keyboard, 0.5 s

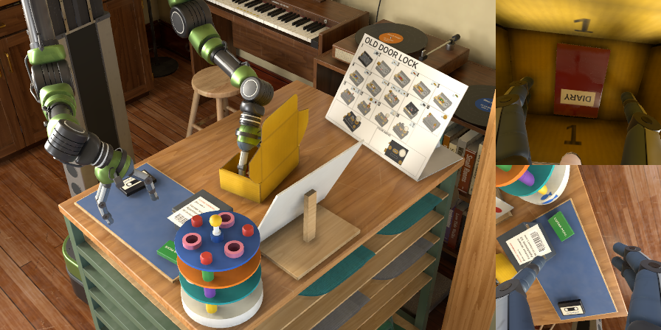R -321 992 1170, 21 97 -7, -88 16 -44, 101, tips 0 -60 146, 12 59 147, -12 58 147. L -20 1140 1493, 12 99 -7, -54 0 -84, 126, tips 0 75 145, 12 -73 147, -12 -79 145. Base. Camera 1160, -2 60 80, 100 4 0

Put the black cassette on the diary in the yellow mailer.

L> a1 r43
